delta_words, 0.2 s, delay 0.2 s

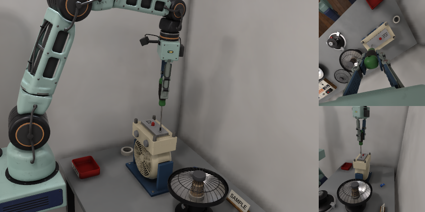R 46 453 1169, -2 100 0, -13 0 99, 30. Base. Camera 841, 3 40 92, 100 -7 0

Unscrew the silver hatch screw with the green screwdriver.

R left 1 up 8 near 1 cw 36 close 9 B500500500
